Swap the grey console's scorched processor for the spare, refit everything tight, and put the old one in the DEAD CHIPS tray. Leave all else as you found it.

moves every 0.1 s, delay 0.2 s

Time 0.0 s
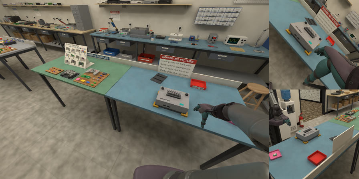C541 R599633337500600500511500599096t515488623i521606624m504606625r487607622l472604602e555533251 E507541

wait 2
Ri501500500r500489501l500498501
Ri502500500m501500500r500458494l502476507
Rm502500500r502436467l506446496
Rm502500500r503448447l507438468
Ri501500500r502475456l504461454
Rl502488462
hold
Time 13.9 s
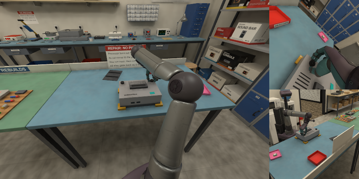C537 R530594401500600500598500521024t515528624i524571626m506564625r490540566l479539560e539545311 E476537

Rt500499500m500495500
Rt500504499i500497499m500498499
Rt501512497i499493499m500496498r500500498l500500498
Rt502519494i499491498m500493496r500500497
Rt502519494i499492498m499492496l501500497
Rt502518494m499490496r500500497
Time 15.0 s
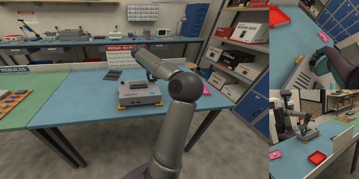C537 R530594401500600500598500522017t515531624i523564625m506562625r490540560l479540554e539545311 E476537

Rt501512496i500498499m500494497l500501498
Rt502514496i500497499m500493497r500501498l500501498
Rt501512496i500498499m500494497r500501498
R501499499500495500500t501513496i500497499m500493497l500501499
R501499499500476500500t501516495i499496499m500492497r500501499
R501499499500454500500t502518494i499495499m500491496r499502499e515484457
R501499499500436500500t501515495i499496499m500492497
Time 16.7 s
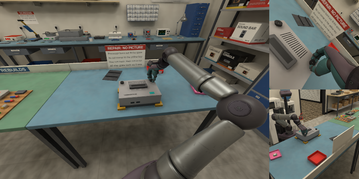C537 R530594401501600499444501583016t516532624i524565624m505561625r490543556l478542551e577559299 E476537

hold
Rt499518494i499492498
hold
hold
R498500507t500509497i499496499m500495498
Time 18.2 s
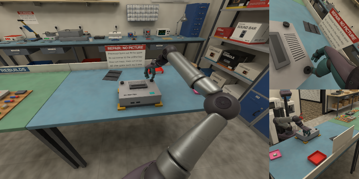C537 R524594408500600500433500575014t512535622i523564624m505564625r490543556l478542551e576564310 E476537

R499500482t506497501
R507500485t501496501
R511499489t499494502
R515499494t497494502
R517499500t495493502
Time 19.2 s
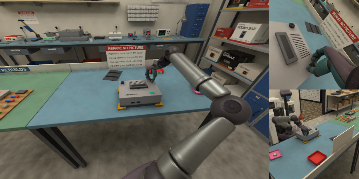C537 R530594406500600500434501575030t518519626i523564624m505564625r490543556l478542551e578564306 E476537

R488500512t493510498
R484499504t498509498e495502509
R483499498t501506499
R485499491t504504499
R488499487t505502500
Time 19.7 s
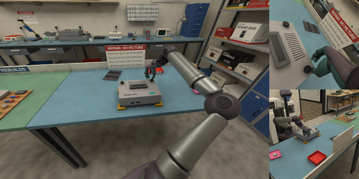C537 R525594409500600500434500575018t507531623i523564624m505564625r490543556l478542551e576565310 E476537

R492499483t508500501
R498500481t508497502
R506500483t508494502
R512500487t506491502
R517500493t503490502
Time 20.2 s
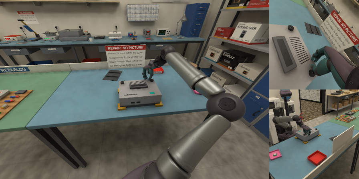C537 R523594404500600500434500575012t516537622i523564624m505564625r490543556l478542551e577563306 E476537

R518501500t500489502
R518501506t497490502
R515501512t494492502
R510501515t491494501
R505501518
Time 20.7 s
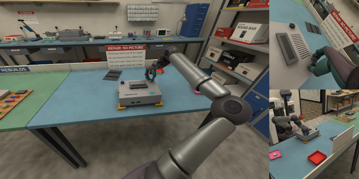C537 R528594404500600500434500575025t526524624i523564624m505564625r490543556l478542551e579563306 E476537

R496500516t489506499
R489499512t491511499
R484499505t494513498
R482499498t499514498
R483499492t503512498
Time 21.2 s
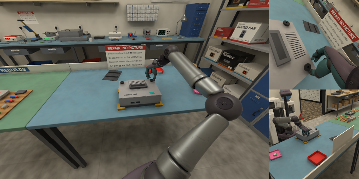C537 R527594409500600499434501575027t509522624i523564624m505564625r490543556l478542551e576564310 E476537

R486499487t506509499e502496492
R492500483t509504500
R498500482t509499501
R501500486t508495502
R502500491t506493502
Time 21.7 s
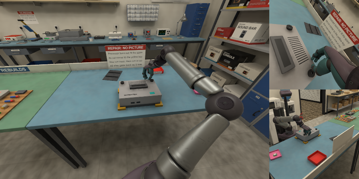C537 R523594405500600500434500575010t514539621i523564624m505564625r490543556l478542551e576563308 E476537

Rt503491502
Rt500492501
Rt499494501
Rt498495501
R501499498t497496501
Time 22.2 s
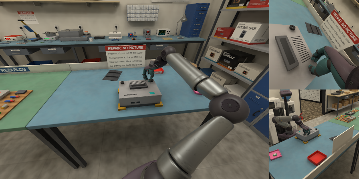C537 R523594404500600500434500575020t520529624i523564624m505564625r490543556l478542551e577562306 E476537

R505499496t496497501
R510499495
R515499497t495497500
R518500501t495498500
R517500507t494498500
R515500512t492499500
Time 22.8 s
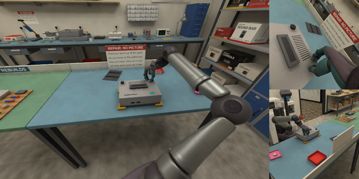C537 R526594403500600500434500575021t521528624i523564624m505564625r490543556l478542551e578563305 E476537

R509500516t489502499
R502500518t490507498
R493500515t494509498
R488499511t499509498
R485499504t503505499
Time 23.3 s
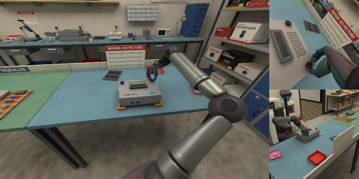C537 R529594408500600499434501575022t510527623i523564624m505564625r490543556l478542551e577565309 E476537

R484499498t505503500
R484499491t506502500e499497497
R487500486t507500501
R492500482t508498501
R499500481t508494502
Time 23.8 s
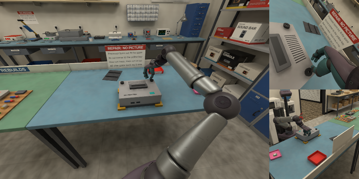C537 R524594408500600500434500575014t511535622i523564624m505564625r490543556l478542551e576564310 E476537

R506500483t506492502
R512500487t503491502
R516500494t500493502
R517500500t497495501
R515500506t496497501
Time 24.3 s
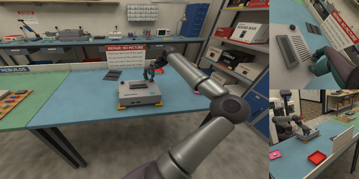C537 R526594403500600500434500575022t521527624i523564624m505564625r490543556l478542551e578563305 E476537

R512500511t494500500
R506500515t494504499
R500500517t495508499
R492500514t498508499
R487499510t501508499
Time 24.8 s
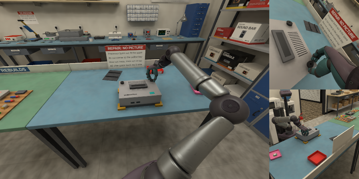C537 R530594407500600500434500575026t514523625i523564624m505564625r490543556l478542551e578564307 E476537

R483499503t502507499
R482499498t503504499
R483499491t504502499e499497497
R487500486t505499500
R494500483t504496501
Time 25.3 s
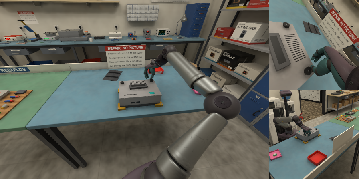C537 R525594409500600500434500575014t514535623i523564624m505564625r490543556l478542551e575564310 E476537

R500500482t502494501
R507500485t501493501
R512499488t499493501
R518498491t498494501
R522496493t496495501
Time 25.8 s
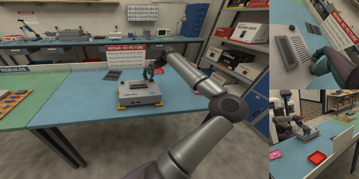C537 R524594403500600500434500575018t520531623i523564624m505564625r490543556l478542551e578563305 E476537

R518496496t495498501
R511497498t495500500
Rt498501500m500502500r500499502l500499501
Rt499505500i500504501m501496500r500497510l501497509
Ri500503501
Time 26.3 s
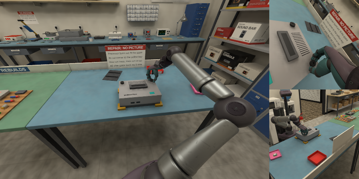C537 R530593402500600500434500575023t515526624i523565624m505565625r490543556l478541551e580563303 E476537

hold
Rt501500500m500499500
Rt501508498i500496499m500496498l500501499
Rt502516495i499492498m500492496r500500497l501500497
R500499499500497500500t502521493i499490497m499490495
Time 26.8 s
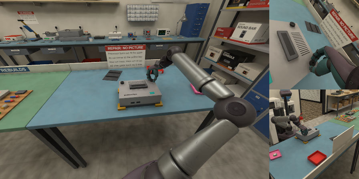C537 R530593402500600500434500575020t515530624i524567625m506563625r490540566l479539560e580563303 E476537

R500499499500481500500t501516495i499493499m499492497l501501497
R499499499500464500500t500513497i499495499r500500497l501501497
R500499499500458500500i499494499e502534543
R499498499500461501500t501512496r500500497l500500498
R500497499500468501500r500501497l500500498
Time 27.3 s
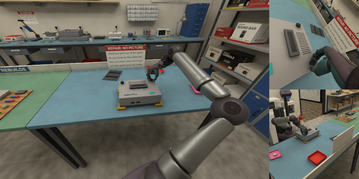C537 R530593402501600500413501550017t515532624i523565625m505562625r490540561l479540555e581569310 E476537

R500497498500474500500
R499497498500482500500r500501497l500501498
R499498498
hold
hold
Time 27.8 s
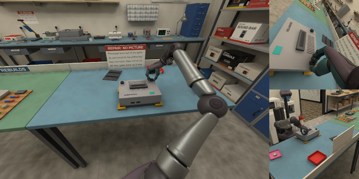C537 R530592402500600500403500524017t515531624i523565625m505562625r490541557l478540552e578575320 E476537

R500499499500499500500t500513496r500501499l500501499
hold
hold
hold
R500495498
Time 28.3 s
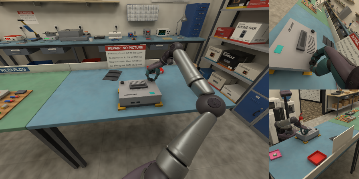C537 R530592402500600500402500522017t514531624i523565625m505562625r490542556l478542551e577575321 E476537

R499491500500502500500
R495484505500508500500
R490481512500517500500
R482485523500529500500
R477492531500539499500e485480496
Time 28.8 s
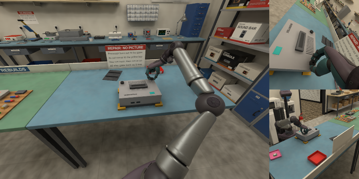C537 R529588404500600500405500531017t514531624i523565625m505562625r490542556l478542551e575573321 E476537

R473502537500546500500e484479495
R472510539501549500500t501515496i499493498r500501499e481478495
R471519540501550500500t501517495i499492498m500491497e475477497
R471527539501550500500t502519494i499491497m500490496e469477501
R473538537501547500500e466481506
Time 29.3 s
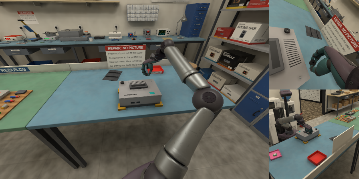C537 R520590417500600499435501576017t514532624i523565625m505562625r490543556l478542551e568565320 E476537

R476547533502542500500t502519494i499490497m500488496e467486510
R482549525502531500500m500489495
R488547516502521500500
R494538508501512500500
R497531503
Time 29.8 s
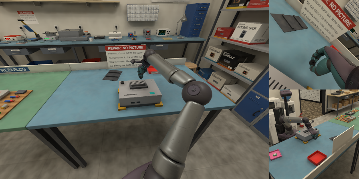C537 R511606429500600499482501598016t515531624i524564625m506561625r490543556l478542551e557560323 E476537

R499523501t501514495i499494498m500493497
R499518499
Rt501514496
R500505499
hold
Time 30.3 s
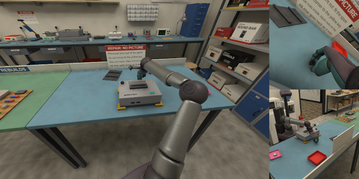C537 R510616430500600499487500599017t514531624i524564625m506562625r490543556l478542551e557561324 E476537

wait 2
Rt501511497i499496499m500495498
R500499499t500504499i500499499m500498499
Rt500499500i500501500m500501500
Rt500497500i500503500m500503500
Rt500495500i500505500m500505500
R500496499t500491500i500509501m500511500r500499504l500499504
R500483499t501493500i500505501m500508500l500499503
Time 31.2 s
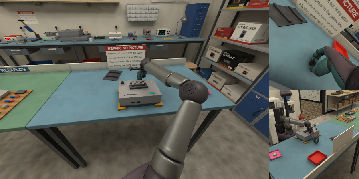C537 R510616430500600500487500599022t514528624i524566625m506564625r490543556l478542551e557561324 E476537

R498466497500501500500t501496500r500498507l501498506e495495497
R492451490500506500500r500499504l500499503e486486492
R483442481500513500500r500500502l500500503e477477485
R472444469500521500500r500500502l500500502e467468477
R463451459500528500500e460465473
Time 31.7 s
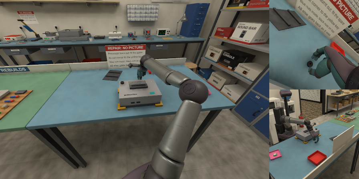C537 R509607429500600499490501599036t515521624i524572626m506573625r490541562l478540557e553557322 E476537

R457462452500533499500r500500502e455467472
R453470448500536499500r500500502l501500501e453472475
R451478445500538499500e453479480
R451484444500539500500e456486487
R454491448500537500500e460492494
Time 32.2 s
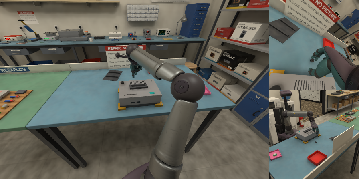C537 R494590413500600499528501596036t515521624i524572626m506573625r490541565l479540559e537545311 E476537

R460496454500532500500l500499501e466497500
R473500468500522500500e477500503
hold
R495500493
hold
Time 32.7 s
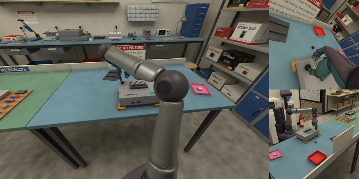C537 R479587395500600500566500575036t515521624i524572626m506573625r490541566l479539560e525543310 E476537

hold
hold
hold
hold
R501507500
R501514500
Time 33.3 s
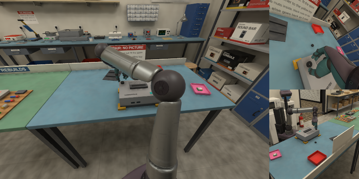C537 R478587394500600500567500574036t515521624i524572626m506573625r490541566l479539560e525543310 E476537

R501517500
R501515499t500505500i500494500m500495500
R501511499
R501508499i500494500
Rt500504500i500494500m500495500
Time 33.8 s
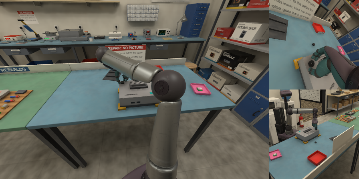C537 R478593395500600500567500574029t515524624i524568626m506569625r490541566l479539560e525543310 E476537

Rt500504500i500494500
Rt500504500i500494500m500495500
Rt500504500i500499499m500495500
Rt500499500m500495500
R500500499t500504499i499495499m500499499
Rt501512497i499490498m500496498r500500498l500501498
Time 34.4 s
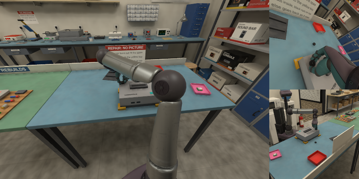C537 R478594395500600500567500574020t515528625i524563626m506563626r490541566l479539560e525543310 E476537

Rt501518495i498488497m500494497r500500497l501500497
Rt501515495i498490497l501501497
Rt501516495i498489497m500493497r500500497l501501497
Rr500500497
Rl500500498
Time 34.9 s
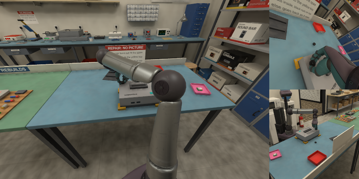C537 R478594395500600500567500574018t516530624i524562626m506563625r490541563l479539557e525543310 E476537

Rt501516495m499492497r500500497l500500498
Rt501518495i498488496l500500498
Rt501520493i498487495m499490496r500501497l500501498
Rt501521493l500501498
R501500499500497500500
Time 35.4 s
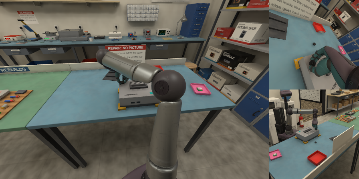C537 R478594395500600500567500574017t516530624i524561626m506562625r491541558l479540553e525543310 E476537

R501499499500477500500r499501498l500501498
R501500499500455500500e529489472
R501500499500436500500
R501500499501431500500e547495473
R501499499501447500500
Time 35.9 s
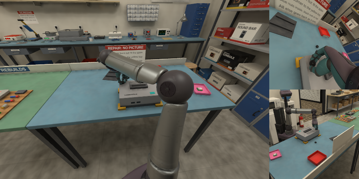C537 R478594395500600499528501596017t515530624i525561626m506562625r490542556l478542551e532541304 E476537

hold
R501499499501487500500
hold
hold
hold
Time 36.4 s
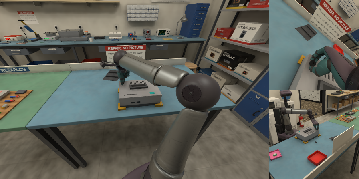C537 R478594395500600500492500600017t515530624i525561626m506562625r490542556l478542551e541541300 E476537

R500500499499477500500
R500500499499454500500e547525524
R501500499500434500500t503521493r500501500
R501499500501430501500t503516495i498491497m500492497
R500499507501446502500t501505499i499497499m500497499
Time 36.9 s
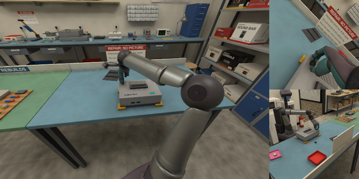C537 R478594395501600499458502591016t514530624i525560625m506562625r490542556l478542551e551546306 E476537

R498500514t499499500i500501500m500501500r500499500e516539543
R495500519500486501500t499498500i500503500m500504500
R493501519t498500499i500505500m500506501
R488501515
R485500509
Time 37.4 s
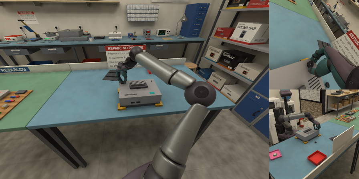C537 R477594399500600500421500561028t514521625i525563625m506565625r490542556l478542551e559560321 E476537

R483500501t501507499
R483499494
R485499488t505508499
R488499483t508507499
R493500480t512506500
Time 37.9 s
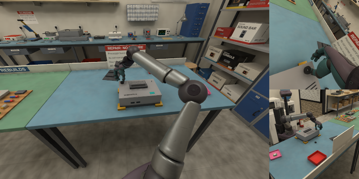C537 R472594401500600500420500561027t506524623i525565625m506567625r490542556l478542551e555560324 E476537

R499500479t513500501
R507501483t511493503
R514501490t506490503
R517501498t502490502
R517500504t499492501
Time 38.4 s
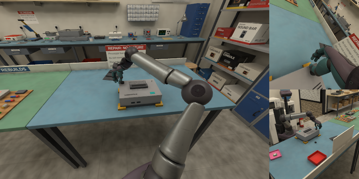C537 R472594395500600500420500561020t521531623i525565625m506567625r490542556l478542551e558558320 E476537

R514500510t496492501
R510500514t494494501e502508509
R504500516t492498500e497508513
R498500516t491502500e493507514
R492499513t491506499e490505513
